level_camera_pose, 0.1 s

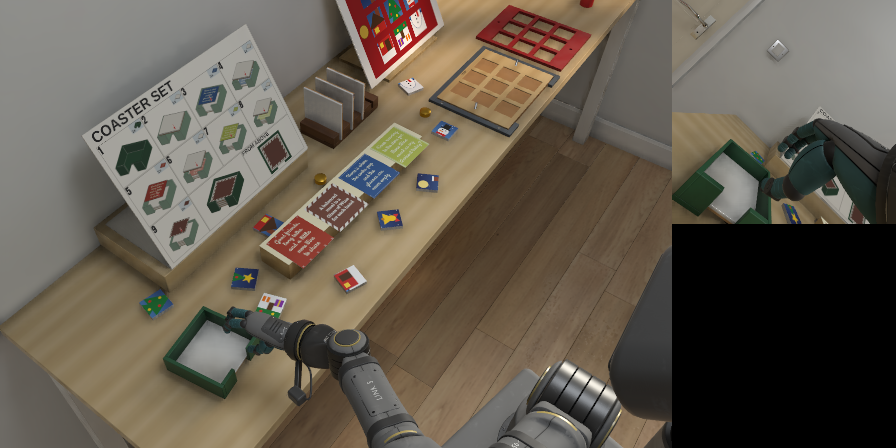R -159 980 584, -53 80 26, -68 -59 43, 39, tips 13 14 104, 17 65 105, 3 65 105. Base. Camera 1094, 0 76 65, 100 0 0
R460745396447580526432441543039t500500500i500500500m500500500 B500500500

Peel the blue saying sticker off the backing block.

R460737399442577526442439554039
